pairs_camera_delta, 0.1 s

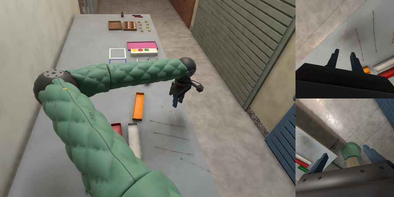R 523 15 575, -5 73 68, 89 34 -30, 110. L 149 21 937, -5 72 69, -69 47 -54, 36. Camera 751, 5 -72 -69

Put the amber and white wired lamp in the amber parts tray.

R: position x=+0 y=+0 z=+0 rotation rx=+0.1 ry=+0.0 rz=+0.0 | L: position x=+16 y=+4 z=-3 rotation rx=+0.1 ry=-2.9 rz=-2.8
